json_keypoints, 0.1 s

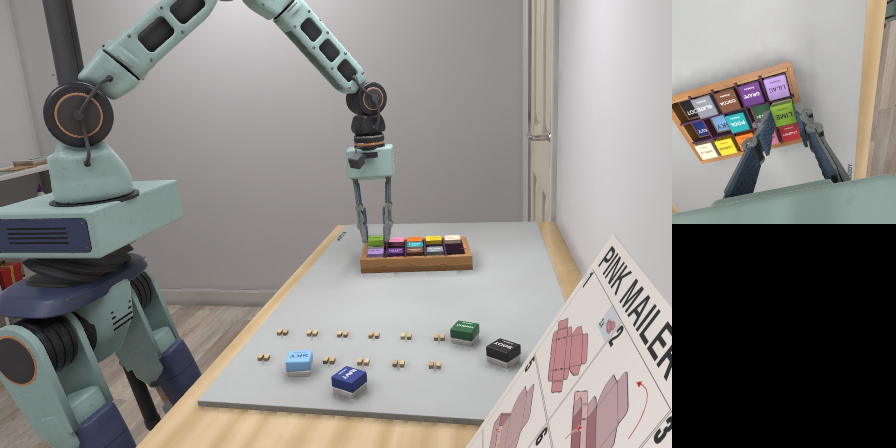R 466 314 78, 1 0 -100, -99 -12 -1, 33. Base. Camera 703 -858 401, -26 94 -24, 97 25 -8
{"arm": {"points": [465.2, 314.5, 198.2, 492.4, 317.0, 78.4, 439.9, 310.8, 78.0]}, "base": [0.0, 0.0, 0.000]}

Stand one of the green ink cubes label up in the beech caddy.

{"arm": {"points": [465.2, 314.5, 188.6, 488.7, 316.6, 68.8, 443.8, 311.3, 68.4]}, "base": [0.0, 0.2, 0.000]}
